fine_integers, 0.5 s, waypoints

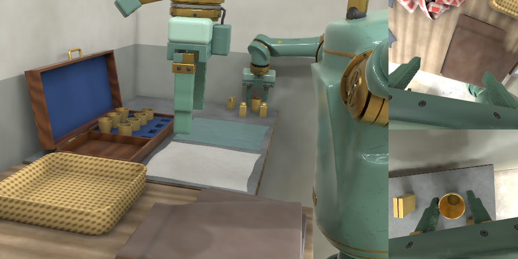R 303 -655 38, 0 -29 -96, -100 0 0, 47. L 396 385 259, 0 0 -100, 0 -100 0, 110. Base. Camera 317 954 411, 12 -95 -29, -99 -14 5
30296,-65474,3834,20632,-20602,3061,4678,39603,38544,25933,-31414,-13,3,11000,0,0,0

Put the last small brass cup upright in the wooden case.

30287,-65512,3875,20639,-20597,3032,3173,39620,38573,25919,-31415,-13,-4,11000,0,13,1
